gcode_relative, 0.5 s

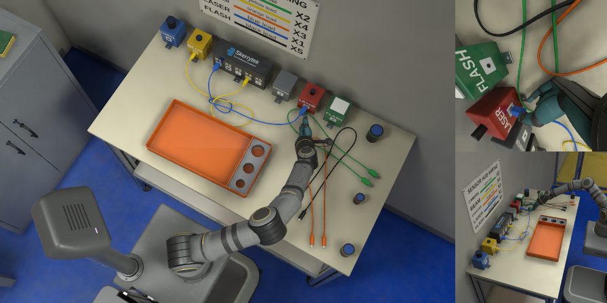R 678 -98 40, 87 50 0, 0 0 -100, 15, tips 12 20 105, 13 58 105, 5 37 62. Base. Camera -29 -249 1619, 28 20 -94, 50 -87 -3

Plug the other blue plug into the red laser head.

G91 G1 X16.5 Y17.6 Z1.3 A0.0 B0.0 C0.0 S15.2
